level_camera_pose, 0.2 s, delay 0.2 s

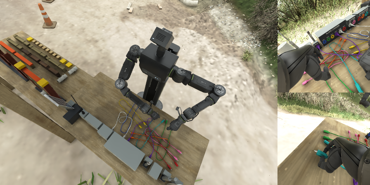R 268 1159 469, 22 94 28, 79 0 -61, 3, tips 15 27 90, 15 49 91, 6 38 52, -8 35 47, -18 35 43. L 332 1012 325, -20 97 16, 63 0 78, 16, tips 14 -20 90, 14 -59 91, 5 -36 62, -9 -34 56, -18 -33 50. Base. Camera 1182, 8 85 52, 100 -9 0
R567790367522594528579500439003t500500500i500500500m500500500r500500500l500500500 L583753331480597516563500578016t500500500i500500500m500500500r500500500l500500500 B500500500

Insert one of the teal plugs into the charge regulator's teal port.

R567781367521594528579500439000t503521487i505479484 L583753331480597516563501578016r500500499l501500499
